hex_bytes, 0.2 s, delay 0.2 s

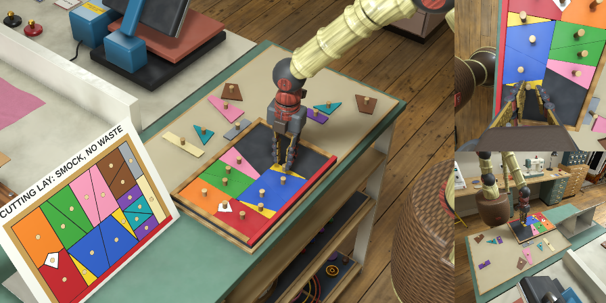R 143 1280 1304, 0 100 1, -89 0 46, 25. Base. Camera 1354, 0 69 72, 100 1 0

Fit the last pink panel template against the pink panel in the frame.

6DFA027FB8088038ECD07800800800
